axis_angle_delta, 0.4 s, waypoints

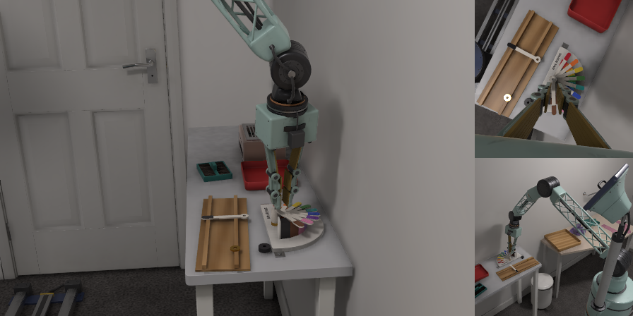R 911 199 97, -1 18 -98, 95 30 5, 17. Base. Camera 723 -995 649, 6 93 -35, 100 -8 -2

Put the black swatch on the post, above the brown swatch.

position: -2.1 1.0 1.1; rotation: -0.01 -0.27 -0.96 21.2
base: 0.0 0.0 0.0
